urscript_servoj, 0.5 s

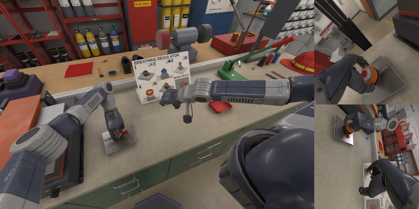R joints 74 102 -105 118 68 -32 -1, 473 -250 187, 34 -26 -91, 62 79 1, 33, tips 15 13 125, 15 80 125, 6 43 74, -10 40 66, -21 39 60. L joints -3 73 -77 32 91 -113 -143, 494 49 81, 0 0 -100, 100 1 0, 57, tips 15 -9 124, 24 -81 126, 6 -80 126, -10 -40 66, -21 -39 60. Torso joints 672. Base. Head -22 47. Camera 108 -32 653, 63 -25 -73, -38 -93 0
servoj([1.2921, 1.7732, -1.8306, 2.0594, 1.1783, -0.5560, -0.0183]) # right
rq_move(167) # right
set_thumb([0.015, 0.013, 0.125]) # right
set_index([0.015, 0.080, 0.125]) # right
set_middle([0.006, 0.043, 0.074]) # right
set_ring([-0.010, 0.040, 0.066]) # right
set_little([-0.021, 0.039, 0.060]) # right
servoj([-0.0467, 1.2785, -1.3365, 0.5516, 1.5939, -1.9724, -2.4910]) # left
rq_move(105) # left
set_thumb([0.015, -0.009, 0.124]) # left
set_index([0.024, -0.081, 0.126]) # left
set_middle([0.006, -0.080, 0.126]) # left
set_ring([-0.010, -0.040, 0.066]) # left
set_little([-0.021, -0.039, 0.060]) # left
set_torso([0.672])
set_base([0.000, 0.000, 0.0000])
set_head([-0.3851, 0.8216])

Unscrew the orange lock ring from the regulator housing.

servoj([1.2904, 1.7734, -1.8307, 2.0582, 1.1786, -0.5565, -0.0179]) # right
set_thumb([0.015, 0.013, 0.124]) # right
set_ring([-0.010, 0.040, 0.067]) # right
servoj([0.1702, 1.2007, -1.2642, 0.7788, 1.6931, -1.7674, -1.9473]) # left
rq_move(155) # left
set_thumb([0.016, -0.032, 0.121]) # left
set_index([0.022, -0.069, 0.124]) # left
set_middle([0.006, -0.069, 0.122]) # left
set_ring([-0.010, -0.040, 0.063]) # left
set_little([-0.020, -0.039, 0.057]) # left
set_base([0.000, 0.000, 0.0001])
